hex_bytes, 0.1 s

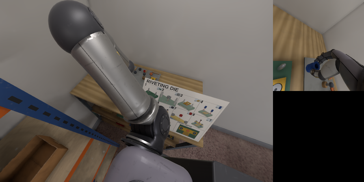R -92 489 449, 1 100 1, -39 0 92, 20, tips 13 22 104, 20 55 105, 5 55 105, -8 35 47. Base. Head -67 55. Camera 648, 0 82 57, 100 0 0

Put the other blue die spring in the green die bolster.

88F7C37E07FF7FF72BEE9800800800800800800800800800800800800800800800800800
